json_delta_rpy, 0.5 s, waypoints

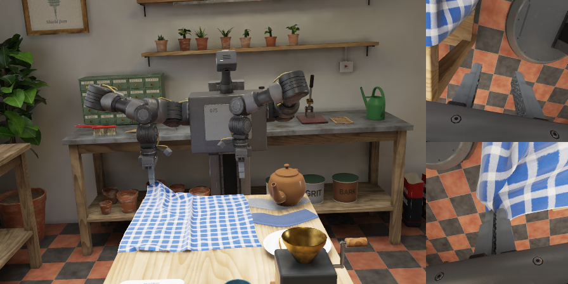R 371 -330 907, -5 1 -100, 100 -1 -5, 2. L 344 47 917, 0 0 -100, -100 0 0, 40. Camera 2132 -11 1501, -97 -3 -24, -2 100 -5

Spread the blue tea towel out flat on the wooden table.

{"right": {"position": {"x": -0.5, "y": 0.2, "z": 0.3}, "grip": 0.00}, "left": {"position": {"x": 96.1, "y": -15.0, "z": 38.4}, "rotation": {"roll": -5.9, "pitch": -9.9, "yaw": 14.2}, "grip": 0.24}}
